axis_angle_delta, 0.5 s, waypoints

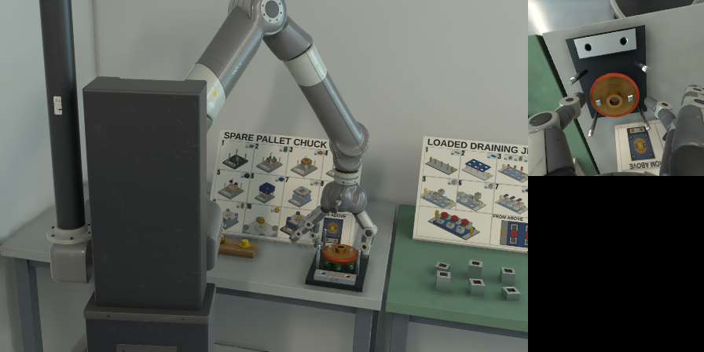R 376 -390 819, 1 1 -100, 39 92 1, 102, tips 0 -64 176, 30 116 164, 0 61 178, -30 124 158. Base. Camera -1226 -231 1575, 94 2 -34, 4 -100 3

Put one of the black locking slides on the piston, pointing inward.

position: 0.0 0.0 2.7; gripper: 10.4; thumb: 0.0 -0.1 0.0; index: 0.0 0.8 -0.7; middle: 0.0 0.0 0.0; ring: 0.0 0.1 -0.1
base: 0.1 0.0 0.0
